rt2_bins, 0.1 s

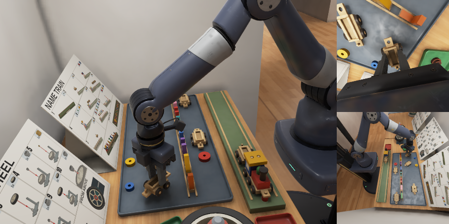R 566 114 65, 1 0 -100, -69 72 -1, 27. Base. Camera 518 661 601, -1 -85 -52, -99 7 -10

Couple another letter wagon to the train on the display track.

0 120 123 139 128 128 108 213 128 128 128
